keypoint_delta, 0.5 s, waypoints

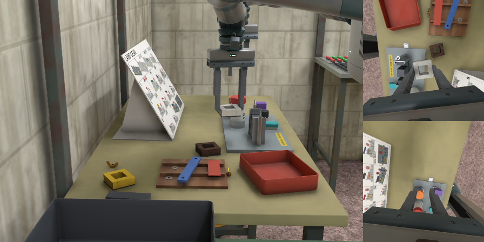R 196 286 1530, 0 100 0, 100 0 -3, 40. L 138 332 1239, 0 100 0, -99 0 -15, 58. Base. Camera 454, 0 29 96, 100 0 0

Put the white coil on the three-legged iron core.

R500500500 L587505527505501515497500485 B500500500
